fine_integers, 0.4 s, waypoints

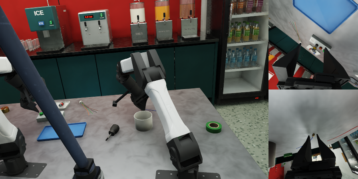R 496 -100 15, 30 -50 -81, 93 35 12, 23. L 322 321 121, 55 -17 -82, -37 83 -42, 75. Camera -445 -266 527, 90 19 -39, 17 -98 -9
49564,-9998,1508,14856,20737,-3327,2253,32192,32078,12061,-6627,25074,-4383,7500

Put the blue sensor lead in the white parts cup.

49276,-10074,1418,14800,20781,-3421,0,32198,32059,12052,-6621,25080,-4385,7500
